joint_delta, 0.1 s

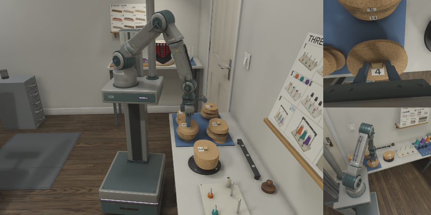R joints -58 47 7 115 -17 19 -19, 257 402 89, 0 0 -100, 99 13 0, 42. Torso joints 600. Base. Camera 1455 407 740, -90 -12 -42, -12 99 -2

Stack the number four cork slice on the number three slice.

R500501501498501506499497 B500500500
